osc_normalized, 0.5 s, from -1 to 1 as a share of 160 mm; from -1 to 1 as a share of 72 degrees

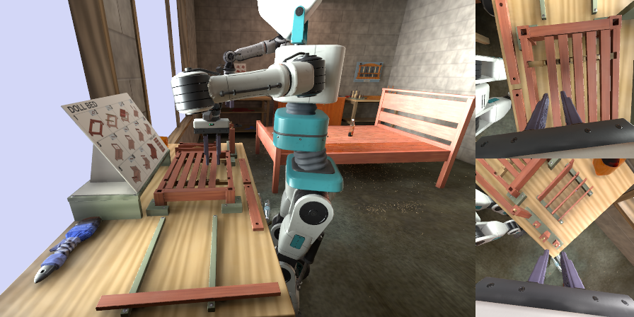R 419 -380 254, 0 0 -100, 80 -60 0, 30. L 362 127 103, 0 1 -100, 95 32 0, 31. Base. Camera 99 896 425, 19 -91 -36, -98 -21 1

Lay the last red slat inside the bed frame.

[0.000, 0.000, 0.000, 0.000, 0.000, 0.000, 0.53, -0.177, 0.726, 0.013, -0.004, -0.005, 0.294, 0.52, 0.000, 0.000, 0.000]
